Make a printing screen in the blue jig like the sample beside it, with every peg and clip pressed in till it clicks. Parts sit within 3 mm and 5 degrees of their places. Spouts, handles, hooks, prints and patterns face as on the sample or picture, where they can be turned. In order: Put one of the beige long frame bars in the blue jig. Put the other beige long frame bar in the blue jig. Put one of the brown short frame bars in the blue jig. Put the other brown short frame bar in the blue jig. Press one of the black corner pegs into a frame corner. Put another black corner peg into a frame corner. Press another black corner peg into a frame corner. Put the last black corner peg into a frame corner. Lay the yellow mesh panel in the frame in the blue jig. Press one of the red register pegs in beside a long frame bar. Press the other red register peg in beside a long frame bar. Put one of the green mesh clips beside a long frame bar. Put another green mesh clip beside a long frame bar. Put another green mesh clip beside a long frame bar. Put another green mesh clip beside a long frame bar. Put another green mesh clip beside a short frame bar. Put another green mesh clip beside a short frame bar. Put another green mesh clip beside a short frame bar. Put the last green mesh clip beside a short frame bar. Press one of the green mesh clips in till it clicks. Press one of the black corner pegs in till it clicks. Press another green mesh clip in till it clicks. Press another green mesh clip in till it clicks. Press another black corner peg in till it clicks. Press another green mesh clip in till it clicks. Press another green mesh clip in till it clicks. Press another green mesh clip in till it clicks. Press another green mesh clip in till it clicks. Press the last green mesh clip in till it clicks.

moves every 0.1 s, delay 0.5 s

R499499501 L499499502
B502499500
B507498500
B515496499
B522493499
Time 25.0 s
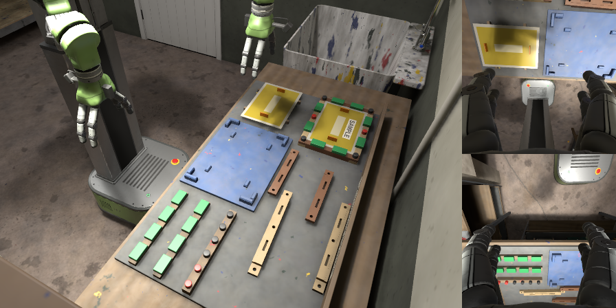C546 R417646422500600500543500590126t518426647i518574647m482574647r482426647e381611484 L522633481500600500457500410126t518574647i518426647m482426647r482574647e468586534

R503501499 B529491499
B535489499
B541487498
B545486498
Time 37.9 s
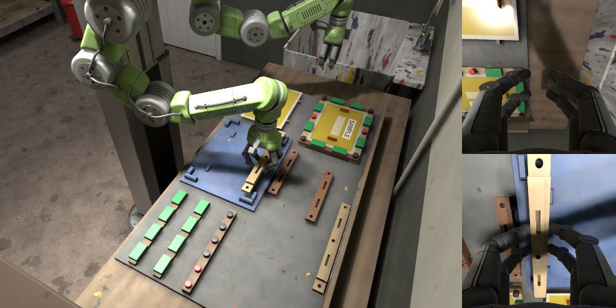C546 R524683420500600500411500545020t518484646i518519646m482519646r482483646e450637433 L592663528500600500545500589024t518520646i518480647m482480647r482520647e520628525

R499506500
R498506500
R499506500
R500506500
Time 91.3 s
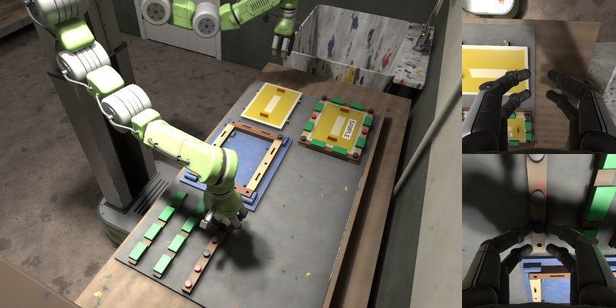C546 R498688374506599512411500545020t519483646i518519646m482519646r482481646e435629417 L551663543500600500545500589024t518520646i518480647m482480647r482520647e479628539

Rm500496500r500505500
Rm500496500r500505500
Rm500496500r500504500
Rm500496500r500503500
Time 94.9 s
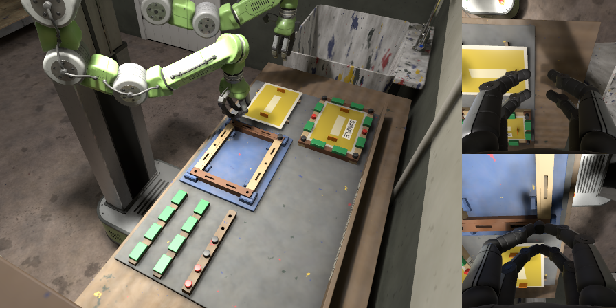C546 R505678474506599512411500545010t519489644i518514645m482505645r482497646e428637454 L551663544500600500545500589024t518520646i518480647m482480647r482520647e479628539

R499499500
hold
R498501499
R498504498
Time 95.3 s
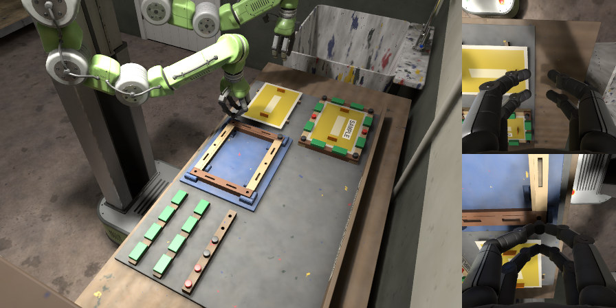C546 R505680478506599512411500545010t519488644i518514645m482505645r482497646e429638455 L551663543500600500545500589024t518520646i518480647m482480647r482520647e479628539

R498505498
R499505499
R499507500
R499510500
R497511500
R496513499
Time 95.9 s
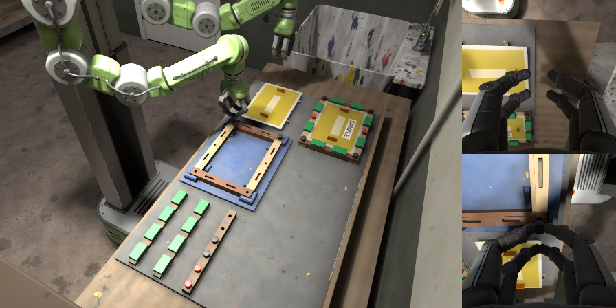C546 R505681478506599512411500545010t519488644i518514645m482505645r482497646e428638455 L551663543500600500545500589024t518520646i518480647m482480647r482520647e479628539

R496515498
R495518498
R495517498t500539470i500447452
R494518498
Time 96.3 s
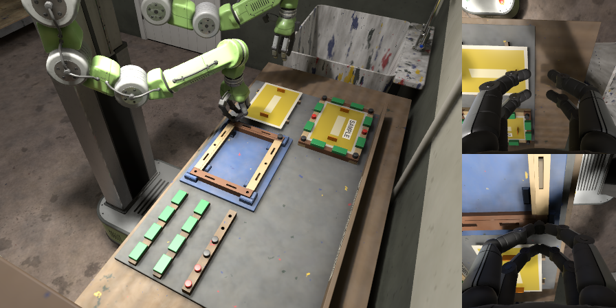C546 R505684478506599512411500545010t519489644i518514645m482505645r482497646e428639455 L551663543500600500545500589024t518520646i518480647m482480647r482520647e479628539

R495514498
R497509499
R498504499
R499501499
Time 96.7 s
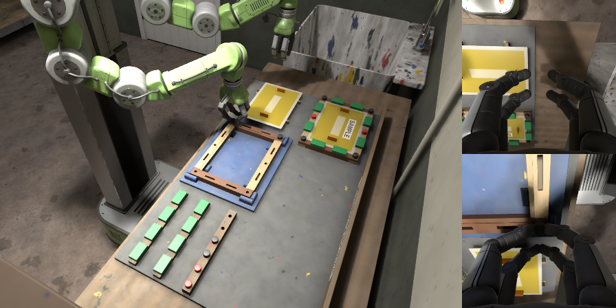C546 R505686478507599512411501545010t519489644i518514644m482505645r482497646e427641455 L550663544500600500545500589024t518520646i518480647m482480647r482520647e479628539

R499500499
hold
hold
Rt500522489i500467482m500467478r500533477
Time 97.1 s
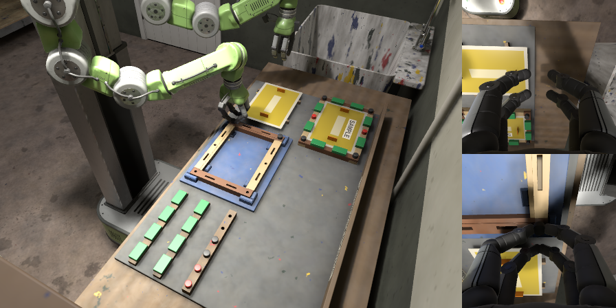C546 R505686478507599511411501545010t519488643i518514644m482505645r482497646e428640455 L550663544500600500545500589024t518520646i518480647m482480647r482520647e479628539

R499499499t500501500i500499500m500499500r500501500
Rt500499500i500500501m500501500r500499500
Rt500499500i500501500
Rt500499499i500500499m500501499r500499499
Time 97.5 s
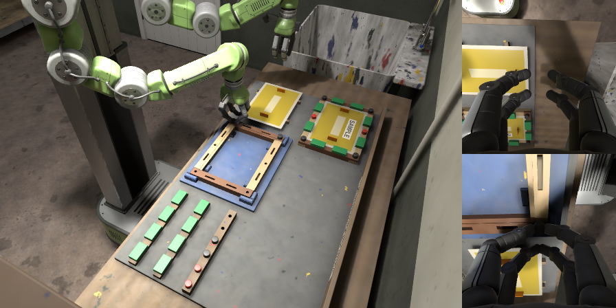C546 R505686478506599512411500545010t519488644i518514644m482505645r482497646e428640455 L551663543500600500545500589024t518520646i518480647m482480647r482520647e479628539

Rt500498499i500501499m500501499r500499499
R498498500t500491501i500507500m500510500r500490500
R498495499t500490502i500510501m500513500r500485500
R499489496t500493502i500508502m500512501r500486501
